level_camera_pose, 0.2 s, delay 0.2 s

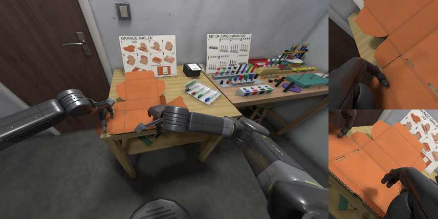R -31 418 320, -8 98 15, -40 -17 90, 81, tips 15 -1 125, 24 95 125, 6 95 125, -10 40 66, -21 39 60. L -268 450 364, 7 100 -4, 12 -5 -99, 96, tips 15 36 106, 21 -63 125, -5 -115 124, -17 -130 111, -36 -120 89. Base. Head -12 36. Camera 1267, 2 71 70, 100 -3 0
R492604330492598515460483590081t500500500i500500500m500500500r500500500l500500500 L433612341507600496512495401096t500500500i500500500m500500500r500500500l500500500 B500500500 E500500

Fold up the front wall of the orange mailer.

R490603330471579553464439571080i500500501 L433616340508599492512491401096i501489503m500504501r501500500
